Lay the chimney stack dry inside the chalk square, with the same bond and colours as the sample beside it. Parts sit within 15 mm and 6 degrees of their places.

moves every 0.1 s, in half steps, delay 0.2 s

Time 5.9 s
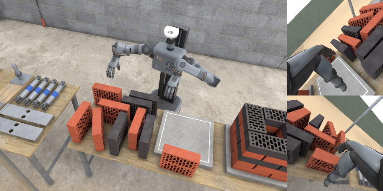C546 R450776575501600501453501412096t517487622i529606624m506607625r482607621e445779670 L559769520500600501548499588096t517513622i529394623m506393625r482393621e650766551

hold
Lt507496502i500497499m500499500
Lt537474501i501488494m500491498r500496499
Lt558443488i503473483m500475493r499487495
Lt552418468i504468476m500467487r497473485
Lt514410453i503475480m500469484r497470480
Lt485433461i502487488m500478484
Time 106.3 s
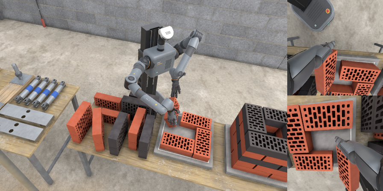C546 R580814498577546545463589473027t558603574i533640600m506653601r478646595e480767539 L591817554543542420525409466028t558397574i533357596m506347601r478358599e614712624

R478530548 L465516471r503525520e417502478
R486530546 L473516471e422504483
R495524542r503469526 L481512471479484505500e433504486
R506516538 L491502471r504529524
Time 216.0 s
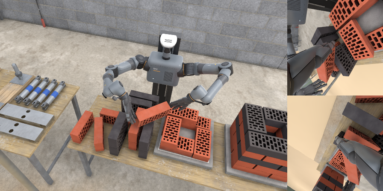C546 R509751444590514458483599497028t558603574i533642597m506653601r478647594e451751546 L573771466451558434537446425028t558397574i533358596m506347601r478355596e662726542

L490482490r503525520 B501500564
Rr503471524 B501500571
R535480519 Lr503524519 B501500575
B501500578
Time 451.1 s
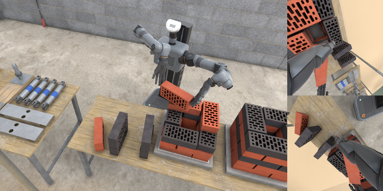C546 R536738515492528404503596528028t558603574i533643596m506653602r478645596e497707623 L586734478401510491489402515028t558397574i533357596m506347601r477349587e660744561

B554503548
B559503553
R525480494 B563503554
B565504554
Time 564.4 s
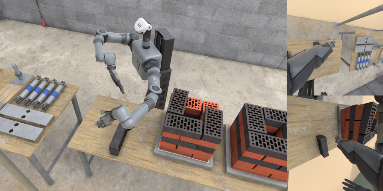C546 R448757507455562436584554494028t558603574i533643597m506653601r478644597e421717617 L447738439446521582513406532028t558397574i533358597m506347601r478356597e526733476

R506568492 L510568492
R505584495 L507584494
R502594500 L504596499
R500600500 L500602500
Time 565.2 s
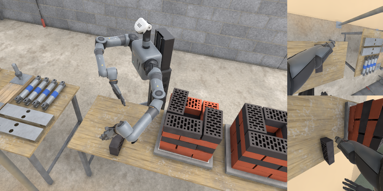C546 R449794506455562436584554495028t558603574i533643597m506653601r478644597e419733614 L449775437445520581513406532028t558397574i533358597m506347601r478356597e535745476

R498600500 L500600500
R500592500 L500594500
R500580500 L500582500
R500564502 L500564500
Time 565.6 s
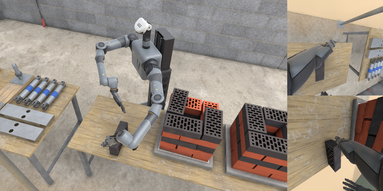C546 R450815506456562436584554495028t558603574i533643597m506653601r478644597e420743611 L449796437445520581513406532028t558397574i533358597m506347601r478356597e534754477

R500546502 L500546500
R500522502 L500524500
R500506502
R500500500
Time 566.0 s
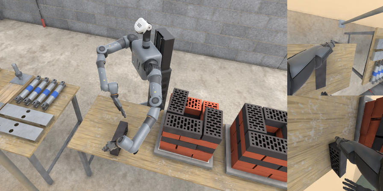C546 R450826506456562435584554495028t558603574i533643597m506653601r478644597e421749610 L449807437445520581513406532028t558397574i533358597m506347601r478356597e532759477

hold
hold
hold
R500510500 L498510502
R498522502 L497520503
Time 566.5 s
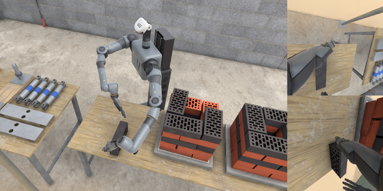C546 R450826506456562435584554495028t558603574i533643597m506653601r478644597e421749610 L449807437445520581513406532028t558397574i533358597m506347601r478356597e532759477

R496536501 L494534501
R496546499 L494540501
R496548501 L493542504
R496544499 L495538503
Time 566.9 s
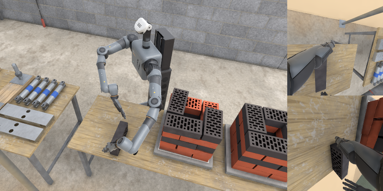C546 R449832506456562435584554495028t558603574i533643597m506653601r478644597e422754610 L448813437445520581513406532028t558397574i533358597m506347601r478356597e529763478

R490532492498504498500 L496528509505502497500
R486520485498508498500 L496516519513504495500
R480508476498510498500 L495506526519504494500
R475500469496512499500 L496498530523504493500
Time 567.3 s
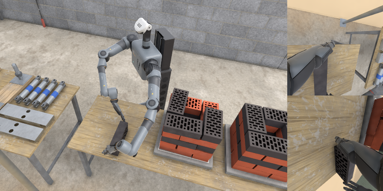C546 R447841504454562436584554492028t558603574i533643597m506653601r478644597e424759609 L447820440447517583512405527028t558397574i533358597m506347601r478356597e524767479

R475496469496512499500r500499502 L497498533525506492500
R478494466494514499500r500497505 L500500537526504490500r501504506
R484488467493518497500r501493510 L505502532524500490500r501508512
R491482469r501490515 L508500527r501511517
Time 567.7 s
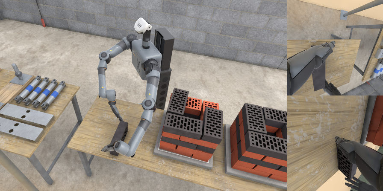C546 R442842501453562437584554491028t558603574i533643597m506653601r477655581e426762608 L445818443451511587511402518028t558397574i533358597m506347601r477344579e518767480

R495472470493520495500r502487520 L509494523521494491500r502514521
R496464474492522492500m500498502 L509486521r502516524
R493464477492526490500m500498503r502483524 L506484519520490489500r502519528
R489468478489526488500m500498503r502482525 L502482520r503520530
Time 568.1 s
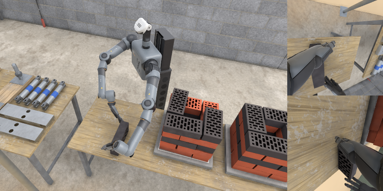C546 R443840499454561435583555493029t558603574i533643597m506654600r477656578e426762607 L447816444453510588511402517028t558397574i533358597m506347601r476342575e521766479

R487472480r502480527 L497484525r503522532
Rm500497502r503479527 Lr503526536
Rm500497503r503478527 Lr503529538
Rm500498501r503476528 Lr504531539
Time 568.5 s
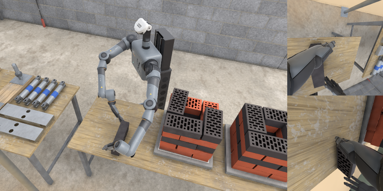C546 R444838499456561435584554494028t558603574i533643597m506652603r477654582e425761607 L447815443452511587510402518028t558397574i533358597m506347601r476342574e523765479

Rm500500499r503475528 Lr504533539
Rm500501498r503473529 Lr504535539
Rm500502498r503472529 Lr504536539
R482482475490528494500m500501499r503471530
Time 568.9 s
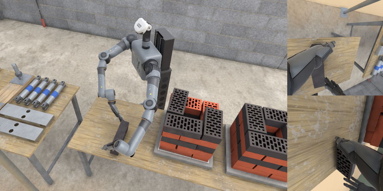C546 R444838499456562435585553494027t558603574i533643597m506651603r477653585e425761608 L447815443452512587511402519028t558397574i533358597m506347601r477344578e522765479

Rm500501500r503469530
hold
R482480473r504469528
Rr504468527
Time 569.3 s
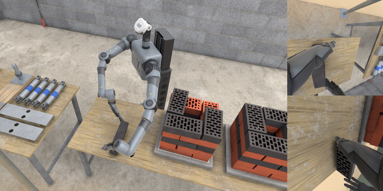C546 R445838500456563436585552493028t558603574i533643597m506653601r477650590e425761608 L447815442453513587511403520028t558397574i533358597m506347601r477344578e522765478

Rr504467527
hold
L497494533
Rr503469524
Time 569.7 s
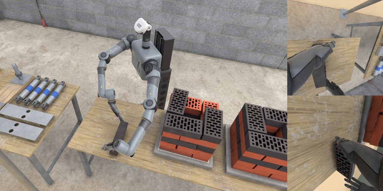C546 R445838500457564436586551493028t558603574i533643597m506653602r478646594e425761608 L447815442453514587511403521028t558397574i533358597m506347601r477344578e523765478

hold
L496492536529490491500
hold
hold
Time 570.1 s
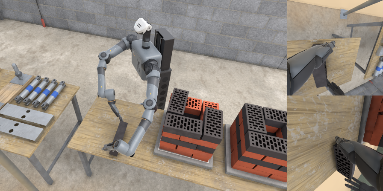C546 R445838500457564436586551493028t558603574i533643597m506653602r478644597e425761608 L447815442453514587511403521028t558397574i533358597m506347601r477343577e522765478

hold
R477462470488522501500r503472521 L491478535
R471442472489520505500 L487460536531486491500
R461422474490518510500 L479444535529482491500
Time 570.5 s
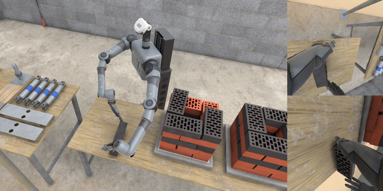C546 R444836500457563436585552494028t558603574i533643597m506653602r478644598e425761608 L447813442453514587511403521028t558397574i533358597m506347601r477343577e522764478

R451408474491516514500 L474436539529480491500
R441396474492512518500 L468428538529478493500
R435392474491510523500r503473520 L462426541529478493500
R432388472491510525500 L458424542527476494500
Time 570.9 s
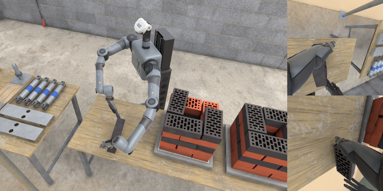C546 R435820500454558433577564503028t558603574i533643597m506653602r478644598e422750609 L442801443446513583509403521028t558397574i533358597m506347601r477343577e527759477

R434386472489510525500 L456420543527476494500
R439384473487508525500 L455418545530476495500e516474498
R443384474485508524500r503473521 L455418547530476497500
R445382475485508524500 L453418547530474497500
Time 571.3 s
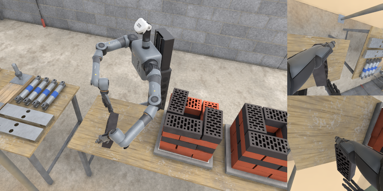C546 R424803500451551429562577513028t558603574i533643597m506653602r478645596e420738611 L435788444439513578507403522028t558397574i533358597m506347601r477343577e530753476

R450382476483506526500 L451414548530474497500
R452380476479506527500r503470524 L454412549530476497500
R456380477479504525500 L452412550529476500500
R460380478477504526500 L450410550529474502500
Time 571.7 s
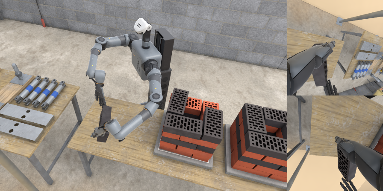C546 R412783499451541423541589521028t558603574i533643597m506653602r478648593e420727614 L426774446431513571504402522028t558397574i533358597m506347601r477343577e531747476

R463384482475502526500 L450408552529474502500
R470384484473500525500r504467527e509450514 L450406552529474502500
R473386488473500525500 L450406552530474504500
R475386489470498523500r504467527 L450406552528474504500
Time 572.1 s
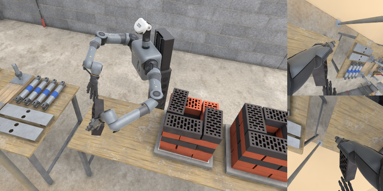C546 R402760500455527415512596524028t558603574i533643597m506653602r478649590e420717619 L417757449421512561501402522028t558397574i533358597m506347601r477343577e530742476

R477388491468496523500 L450406552528474506500
R480390492466496524500r504467528 L451406554528476506500
R483394496466494524500r504468528 L451408554528476506500
R485394497466492522500 L451406554526474506500
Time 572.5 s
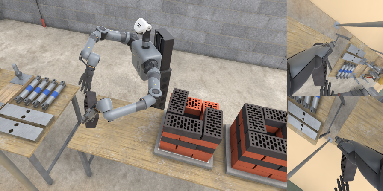C546 R394741503462513408487597519028t558603574i533643597m506653602r477651588e420710626 L409741453415512551499402521028t558397574i533358597m506347601r477343577e526737476

R487394499466490522500 L451404554526474508500
R488398501464488522500r504467530 L451406554526476508500r504536538
R488404501464488522500 L451412554526476508500
R488418503462486521500 L451422554525476509500
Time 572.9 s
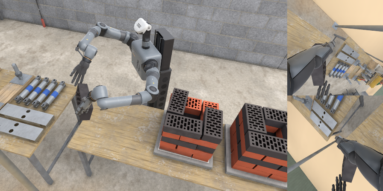C546 R388726506472501404466593511028t558603574i533643597m506653602r477653585e419707635 L402728456410511541497402520028t558397574i533358597m506347601r477344579e519732477

R489430505462484521500r504466533 L451436556525476511500
R493448504461484519500 L453450556525476511500
R496460501462484515500 L456462553525478511500r504534534
R503468495465486510500 L463470547525482513500
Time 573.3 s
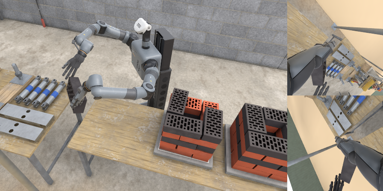C546 R380717512485489402446584499028t558603574i533643597m506653602r477654582e417709644 L394719460405511530495402520028t558397574i533358597m506347601r477346583e512728478

R512470491466488505500e494514508 L471476543525486513500
R525472482 L482474537523488511500
hold
R534468476474492492500 L489474533523492513500
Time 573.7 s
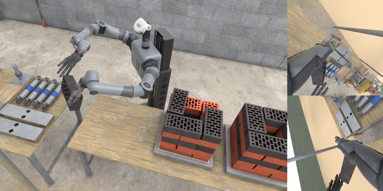C546 R376716515491482402438578492028t558603574i533643597m506653602r477655581e415712648 L389718462404511524494402519028t558397574i533358597m506347601r477347585e510727479

hold
hold
B500500501
B500500509
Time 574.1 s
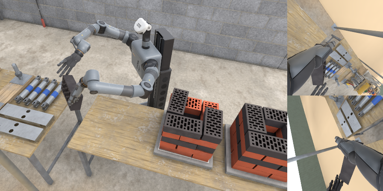C546 R376716515491482402438578491028t558603574i533643597m506653602r477655581e415712648 L390718462404511524494402518028t558397574i533358597m506347601r477347585e510727479

R534470478 B500500519
B500500524
B500500515
B497500504
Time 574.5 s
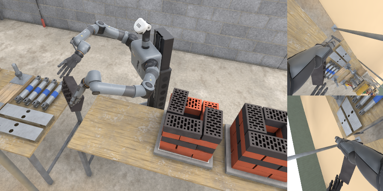C546 R380716509495482402439578489028t558603574i533643597m506653602r477655581e414712644 L396718457403510520493402518028t558397574i533358597m506347601r477347585e516727478

B491500497
L481472543 B483500496
B476500497
Lr504533531 B470500499
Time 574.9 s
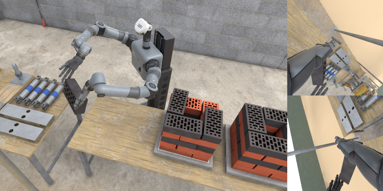C546 R383717509496482402439578488028t558603574i533643597m506653602r477655581e417712645 L399719457402511519493402518028t558397574i533358597m506347601r477347585e520727480

B464500500
B457500501
B451500500
B447500500
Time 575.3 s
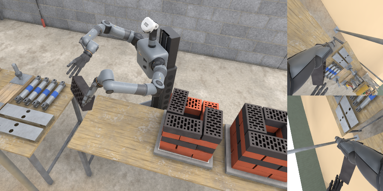C546 R398716516496482402438578488028t558603574i533643597m506653602r477655581e431712652 L414718464402511519493402518028t558397574i533358597m506347601r477348586e534727486

B443500500
B438500500
B434500499
B432500499
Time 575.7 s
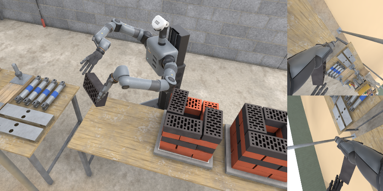C546 R424716529496482402438578488028t558603574i533643597m506653602r477655581e454712663 L440718477403511519493402518028t558397574i533358597m506347601r477348586e557727497

B431500499
B430500499
B428500499
B428500500
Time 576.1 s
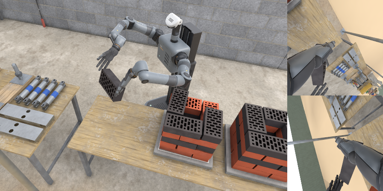C546 R451716542495482402438578489028t558603574i533643597m506653602r477655581e481712676 L467718490403511520493402518028t558397574i533358597m506347601r477348586e584727510

B429500500
B432500500
B434500499
B437500499
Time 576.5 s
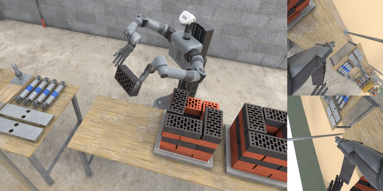C546 R480716556495482402438578489028t558603574i533643597m506653602r477655581e509712689 L496718504403511520493402518028t558397574i533358597m506347601r477348586e612727524

B440500499
B444500499
B449500500
B455500500
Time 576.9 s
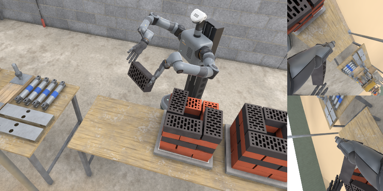C546 R503716567495482402438578489028t558603574i533643597m506653602r477655581e534712701 L519718515403511520493402518028t558397574i533358597m506347601r477348586e636727535

B461500500
B467500500
B473500500
B480500500
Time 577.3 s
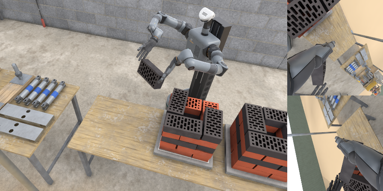C546 R516716573495482402438578489028t558603574i533643597m506653602r477655581e550712709 L532718521403511520493402518028t558397574i533358597m506347601r477348586e652727543

B487500500
hold
B499500504
B501500514
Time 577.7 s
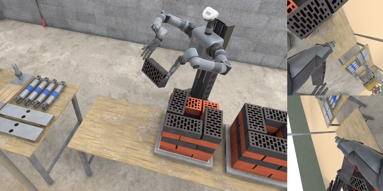C546 R522716576495482402438578489028t558603574i533643597m506653602r477655581e555712711 L538718524403511520493402518028t558397574i533358597m506347601r477348586e657727545

B500500528
R541468472 L492474528 B500500542
L497474525 B500500553
R545468472 B500500561
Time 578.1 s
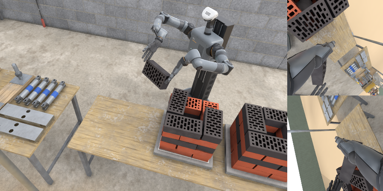C546 R528717567502482402440578485028t558603574i533643597m506653602r477655580e553712704 L547718516401510513492402518028t558397574i533358597m506347601r477348586e666727545

B500500567
Rr504465536 L482476531 B500500571
R538468485r504464536 B500500575
Rr504465536 L482474531 B500500577
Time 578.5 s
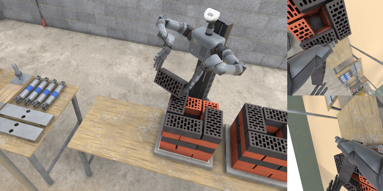C546 R553717541521483404444579473028t558603574i533643597m506653602r477655580e550712680 L582718495401510493489402516028t558397574i533358597m506347601r477348586e692727548

Rr504464536 B500500577
Rr504465536 B500500574
Rr504464537 B500500569
Rr504465536 B500500563
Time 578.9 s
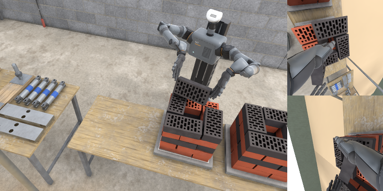C546 R592716516545483413453579460028t558603574i533643597m506653602r477655580e551712653 L631718479406510468486402513028t558397574i533358597m506347601r477348586e721727557

Rr504464537 B500500555
R535468502 B500500545
L466474520 B500500534
R534470505 B500500523
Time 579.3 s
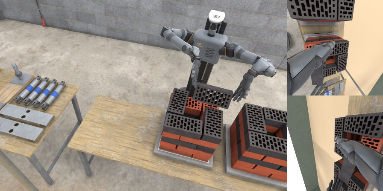C546 R616716507558482420459578453028t558603574i533643597m506653602r477655580e557712634 L660718477411510455484402511028t558397574i533358597m506347601r477348586e740727569

L461476517 B500500511
R530470508 L459476517
R532470507
hold
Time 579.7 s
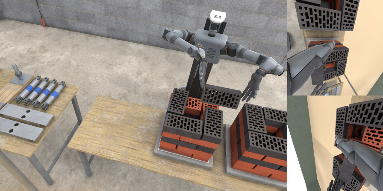C546 R623716505561482423461578451028t558603574i533643597m506653602r477656580e558712629 L669718477413510451483402509028t558397574i533358597m506347601r477348586e744727572

L469474515
hold
hold
hold
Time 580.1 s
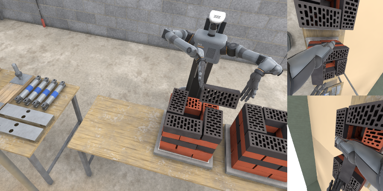C546 R622716506561482423461578451028t558603574i533643597m506653602r477656579e558712630 L668718477413510451483402509028t558397574i533358597m506347601r477348586e744727571

hold
R544480513 L472488529
R550492522 L475502543
R555510527 L478520548
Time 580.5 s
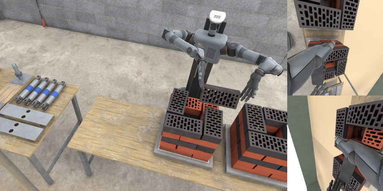C546 R622718506561482423461578451028t558603574i533643597m506653602r477656579e558711630 L668720478414511451483402509028t558397574i533358597m506347601r477348586e745727572

R555524525488490476500 L478532546
R551534515 L473542535
R545534508 L468540523
R542522505 L467528516
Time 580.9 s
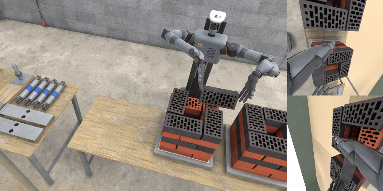C546 R624728510561483423460577451028t558603574i533643597m506653602r477656578e556713631 L670731484414511451482402509028t558397574i533358597m506347601r477348586e754730578

R540508505 L467514516
R541492507e502528483 L469500517
R543486507490492476500e504526483 L473492518508494525500
R540484505e502530483 L475490518
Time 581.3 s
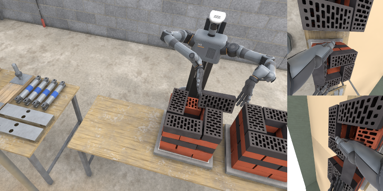C546 R624736510561482423460577451028t558603574i533643597m506653602r477656578e555716630 L670740484413511451483402509028t558397574i533358597m506347601r477348586e756733580

R538488506e501530485 L479492515505492523500
R536492506492490475500e499528488 L477492515
R537494508r504466534 L477496515507494523500r504532529
R540494512 L477496517
